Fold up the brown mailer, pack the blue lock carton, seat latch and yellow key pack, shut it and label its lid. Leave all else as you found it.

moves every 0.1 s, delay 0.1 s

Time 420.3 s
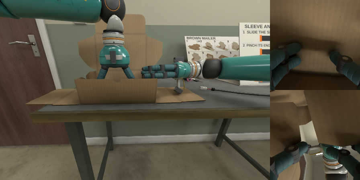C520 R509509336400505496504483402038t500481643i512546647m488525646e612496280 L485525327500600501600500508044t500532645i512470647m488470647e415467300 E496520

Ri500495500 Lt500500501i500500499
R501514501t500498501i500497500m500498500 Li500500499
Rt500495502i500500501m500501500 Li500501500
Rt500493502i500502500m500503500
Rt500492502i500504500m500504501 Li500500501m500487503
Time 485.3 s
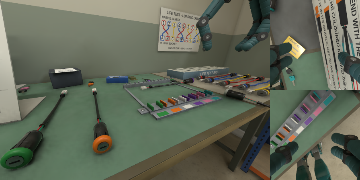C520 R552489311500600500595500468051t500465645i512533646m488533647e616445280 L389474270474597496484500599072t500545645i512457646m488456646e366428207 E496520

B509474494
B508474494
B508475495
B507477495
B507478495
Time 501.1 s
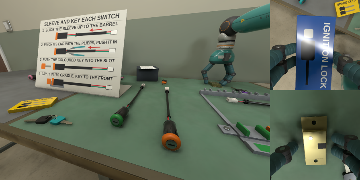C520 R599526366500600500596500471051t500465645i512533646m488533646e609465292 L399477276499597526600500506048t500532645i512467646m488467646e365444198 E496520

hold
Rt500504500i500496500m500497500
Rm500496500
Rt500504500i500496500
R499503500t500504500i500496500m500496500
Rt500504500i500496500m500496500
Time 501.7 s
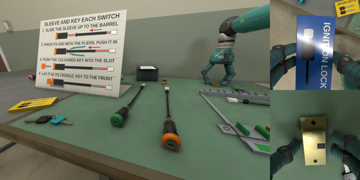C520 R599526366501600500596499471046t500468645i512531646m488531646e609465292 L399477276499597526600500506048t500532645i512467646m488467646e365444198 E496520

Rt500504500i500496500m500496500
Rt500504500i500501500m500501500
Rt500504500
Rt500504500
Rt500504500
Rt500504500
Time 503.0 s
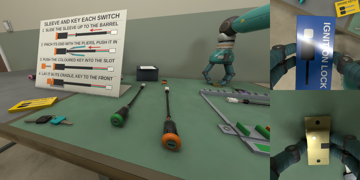C520 R599526366500600500596500471031t500482644i512530646m488530646e609465292 L399477276499597526600500506048t500532645i512467646m488467646e365444198 E496520

Rt500525488i500477494m500477494
Ri500477493
hold
Rt500524488m500477493
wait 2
R499492500
R498481500
R500465501
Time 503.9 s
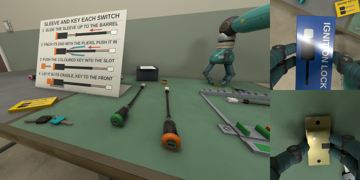C520 R599526366500600500596500471028t500483644i512528646m488528646e609464292 L399477276499597525600500506048t500532645i512467646m488467646e365444198 E496520

R500457500
R499451498500501500500
R495452494500504500500
R483462482500512500500
R472475468499520500500 Lt500472491m500526492
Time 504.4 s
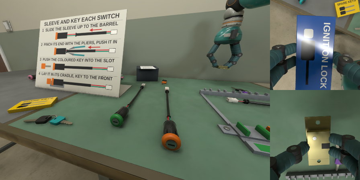C520 R598503365500600500595500468028t500483644i512528646m488528646e609455291 L399477276499597526600500506048t500532645i512467646m488467646e365444198 E496520

R466486460499524500500
R464491458500526501500
R464493458499527501500
R463493457499528501500
R462494457499528501500
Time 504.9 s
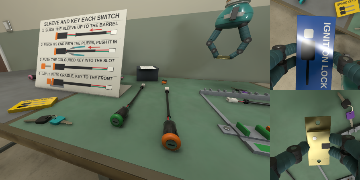C520 R580494345501600501573500431028t500483644i512528646m488528646e618450282 L399477276499597526600500506048t500532645i512467646m488468646e365444198 E496520

R462494457499527501500
R462493457499527501500e500490497
R463493457499527501500
R463493457499527501500
R465494460498525501500
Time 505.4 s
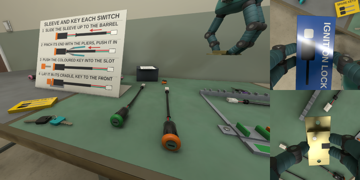C520 R561491322501600501530501405028t500483644i512528646m488528646e620446279 L399477276499597526600500506048t500532645i512467646m488468646e365444198 E496520

R478496475498516501500
R492499491
hold
hold
hold
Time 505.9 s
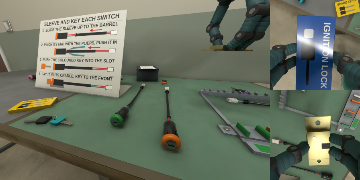C520 R551489311500600500506500400028t500483644i512528646m488528646e618445281 L399477276499597525600500506048t500532645i512467646m488468646e365444198 E496520

hold
hold
Rt500523489i500477493 B500501500
B500502499
B500504499
B500505499
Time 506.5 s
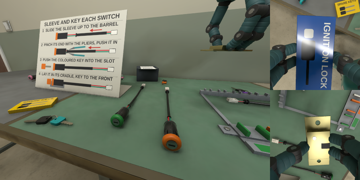C520 R551490311500600500507500400028t500483644i512528646m488528646e618445281 L399477276499597526600500506048t500532645i512467646m488468646e365444198 E496520

B500506499
B500507499
B500509499
B500510498
R499499500 B499511498
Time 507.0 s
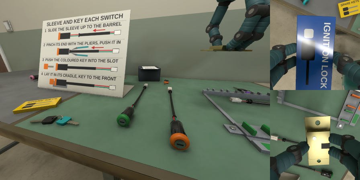C520 R551490311500600500507500400028t500483644i512528646m488528646e618445281 L399477276499597526600500506048t500532645i512467646m488468646e366444198 E496520

B499512498
B500513498
B500514498
B500515497
B500517497
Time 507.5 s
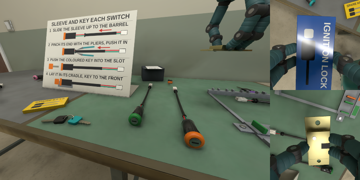C520 R551489311500600500507500400028t500483644i512528646m488528646e618445281 L399477276499597525600500506048t500532645i512467646m488468646e366444198 E496520

B500518497
B499519497
B499520497
B500521496
B500522496
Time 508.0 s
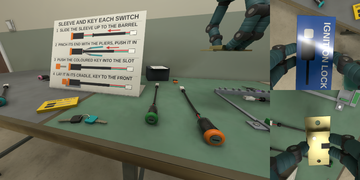C520 R551489311500600500507500400028t500483644i512528646m488528646e619445281 L399477276499597526600500506048t500532645i512467646m488468646e366444198 E496520

B499524496
B499525496
B500525496
B500526496
B500527495
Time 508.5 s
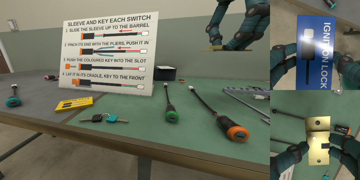C520 R551489311500600500507500400028t500483644i512528646m488528646e619445281 L399477276499597526600500506048t500532645i512467646m488468646e367444198 E496520

B499528495
B499529495
B499530495
B500531495
B500532495
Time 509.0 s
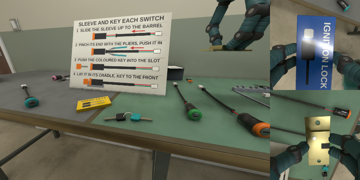C520 R551489311500600500507500400028t500483644i512528646m488528646e619445281 L399477276499597526600500506048t500532645i512467646m488468646e367444198 E496520

B500533494
B499533494
B499533494
B499534494
B500536494
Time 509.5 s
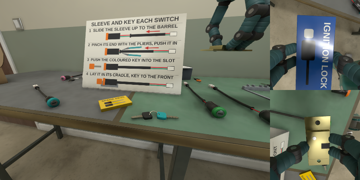C520 R551489311500600500507500400028t500483644i512528646m488528646e619445282 L399477276499597526600500506048t500532645i512467646m488468646e367444198 E496520

B500536494
B499537494
B499537494
B499538494
B499538494
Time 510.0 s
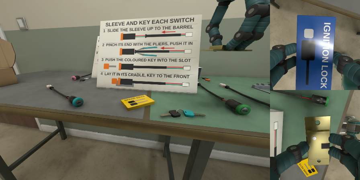C520 R551489311500600500507500400028t500483644i512528646m488528646e620445282 L399477276499597526600500506048t500532645i512467646m488468646e367444198 E496520

B500538493
B500539493
B499539493
B499540494
B499540494
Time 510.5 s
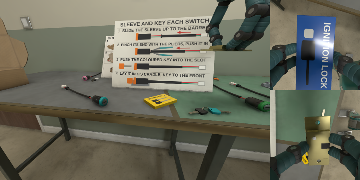C520 R551489311500600500507500400028t500483644i512528646m488528646e620445281 L399477276499597525600500506048t500532645i512467646m488468646e367444198 E496520

B500541493
B500541493
B499541493
B499542493
B499542493
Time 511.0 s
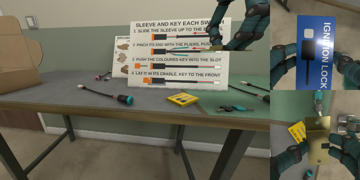C520 R551489311500600500507500400028t500483644i512528646m488528646e620445281 L399477276499597525600500506048t500532645i512467646m488468646e367444198 E496520

B499541493
B500541493
Rt500523490m500477492 B500541493
B499542493
B499542493
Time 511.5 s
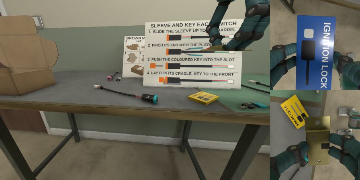C520 R551490311500600500507500400028t500482644i512527646m488527646e620445281 L399477276499597525600500506048t500532645i512467646m488468646e367444198 E496520

B499542493
B500542493
B500541493
B499541493
B499541493
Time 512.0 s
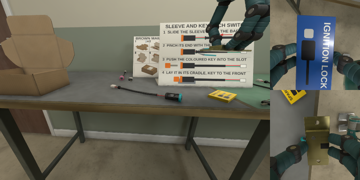C520 R551489311500600500507500400028t500482645i512527646m488527645e618445281 L399477276499597525600500506048t500532645i512467646m488468646e365444198 E496520

B499540493
B500541493
B500541493
B499540493
B499539493
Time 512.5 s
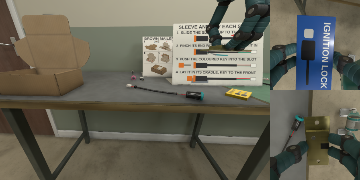C520 R551489311500600500507500400028t500482645i512527646m488527645e620445281 L399477276499597525600500506048t500532645i512467646m488468646e367444198 E496520

B499538494
B499538494
B500538494
B500537493
B499537494
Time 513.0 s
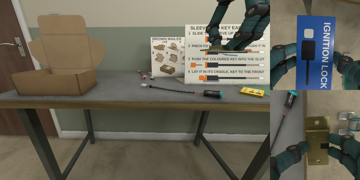C520 R551489311500600500507500400028t500482645i512527646m488527645e620445281 L399477276499597526600500506048t500532645i512467646m488468646e367444198 E496520

B499536494
B500536494
B500535494
Rt500525488m500479493 B499534494
B499533494
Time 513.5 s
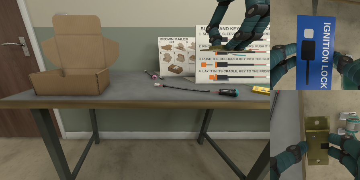C520 R551489311500600500507500400028t500482645i512527646m488527645e618445281 L399477276499597525600500506048t500532645i512467646m488468646e365444198 E496520

B499533494
B500532495
B500531495
B500530495
B499530495
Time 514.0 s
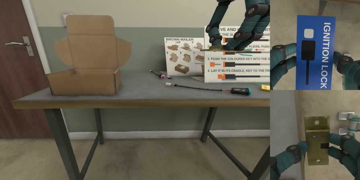C520 R551489311500600500507500400028t500482645i512527646m488527645e619445281 L399477276499597525600500506048t500532645i512467646m488468646e367444198 E496520

B499529495
B499527495
B500527496
B500526496
B500525496
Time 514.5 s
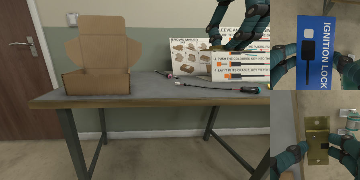C520 R551489311500600500507500400028t500482645i512527646m488527645e619445281 L399477276499597526600500506048t500532645i512467646m488468646e367444198 E496520

B499524496
B499523496
B499522496
B500521496
B500520497
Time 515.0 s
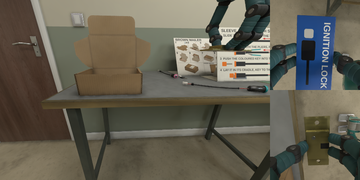C520 R551489311500600500507500400028t500482645i512527646m488527645e619445281 L399477276499597526600500506048t500532645i512467646m488468646e366444198 E496520

B500518497
B500517497
B500516497
B499516497
B499514498
